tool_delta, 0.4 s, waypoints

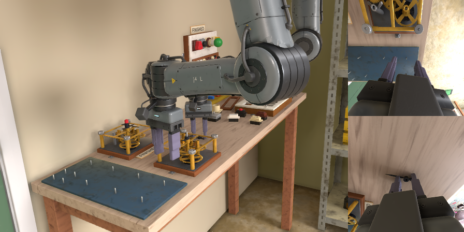R 68 448 1192, 0 100 0, 100 0 -7, 30. L -41 366 858, 0 100 0, 71 0 -70, 50. Base. Camera 455, -2 30 95, 100 6 0

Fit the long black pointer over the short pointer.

R500500500500500500470 L500500500 B500500500
